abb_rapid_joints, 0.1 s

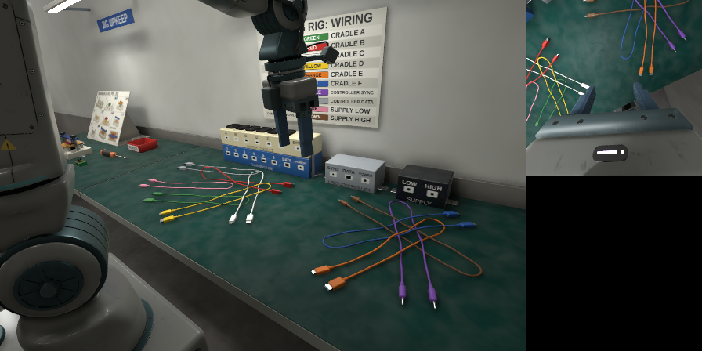R joints 24 1 6 111 -1 64 7, 440 -125 220, 7 -3 -100, -41 -91 0, 70. Torso joints 460. Base. Camera 22 -413 382, 68 61 -40, 64 -77 -9
MoveAbsJ [23.8,1.2,6.0,111.0,-0.9,63.6,7.1], vmax, fine, tool0;
g_MoveTo 70.0;
Set_torso [460.4];
Set_base [0.0,0.0,0.0];

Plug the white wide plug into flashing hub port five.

MoveAbsJ [21.1,0.2,7.8,115.5,-4.2,58.0,30.6], vmax, fine, tool0;
g_MoveTo 34.5;
Set_base [0.1,0.0,0.0];
